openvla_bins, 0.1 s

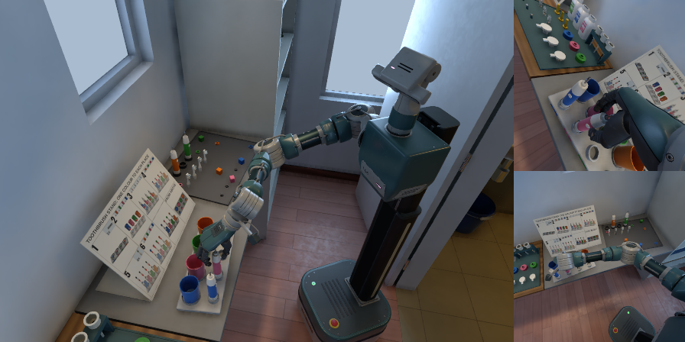R -126 267 1018, -4 73 68, -92 23 -31, 33, tips 16 23 124, 24 71 126, 7 71 125, -10 42 59, -21 39 54. Base. Camera 1002, 2 -75 -66

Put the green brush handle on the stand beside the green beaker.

128 127 128 128 128 128 95 128 127 128 128 130 128 127 129 128 128 128 128 128 128 128 128 128 128
